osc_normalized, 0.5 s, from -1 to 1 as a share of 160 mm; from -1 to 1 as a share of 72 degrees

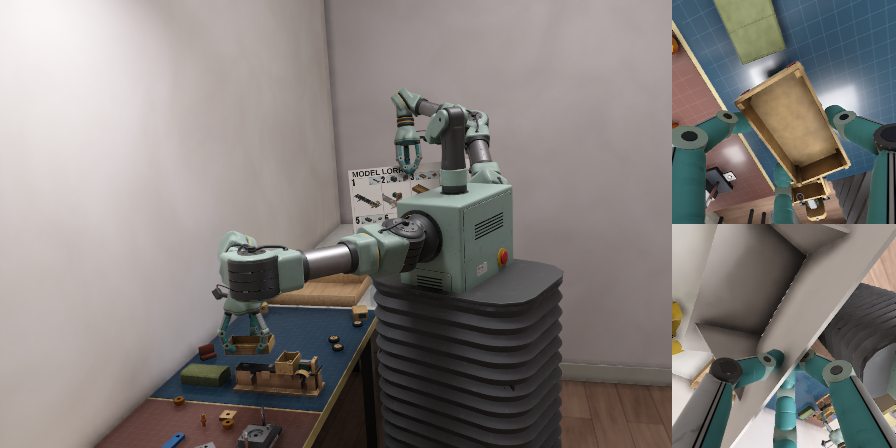R 444 -436 394, -17 20 -97, -63 73 26, 0, tips 0 -8 146, 5 5 146, -5 5 146. L 363 416 107, 1 0 -100, 54 -84 0, 68, tips 0 50 147, 32 -20 146, -33 -20 146. Base. Camera -705 1280 704, 64 -73 -23, -76 -64 -8

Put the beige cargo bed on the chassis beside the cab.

[0.002, 0.000, -0.001, 0.000, 0.000, 0.000, 0.62, 0.000, 0.000, 0.000, 0.000, 0.000, 0.000, 0.000, 0.000, 0.000, -0.043, 0.039, -0.080, 0.000, 0.002, -0.055, 0.25, 0.000, 0.000, 0.000, 0.000, 0.000, 0.000, 0.000, 0.000, 0.000, 0.000, 0.000, 0.000]
